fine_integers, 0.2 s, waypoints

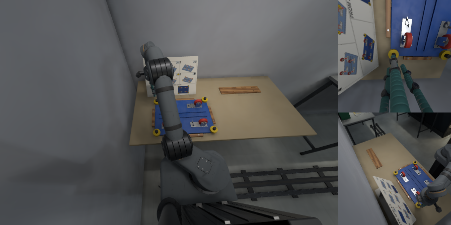R 603 226 135, 1 -1 -100, -71 -70 0, 37. Base. Camera 11 164 733, 56 -4 -83, -6 -100 0
60322,22589,13523,28958,-12118,128,3734,0,0,0

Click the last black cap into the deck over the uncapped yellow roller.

60356,22585,16567,28890,-12089,40,7390,-1,5,0
